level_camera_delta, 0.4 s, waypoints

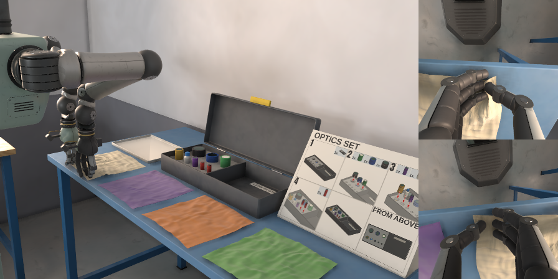R -447 630 1537, -2 100 1, -63 -2 78, 10, tips 0 -13 143, 23 16 146, 0 15 145, -23 15 145. L -554 631 1672, 1 100 -1, -62 1 78, 0, tips 0 2 136, 23 -9 142, 0 -13 144, -23 -8 142. Base. Camera 647, 1 30 95, 100 -2 0

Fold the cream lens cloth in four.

R497501503500500500490t500510496i500493498m500494498r500494498 L502500497t500496501i500504501m500509499r500504501 B500500500
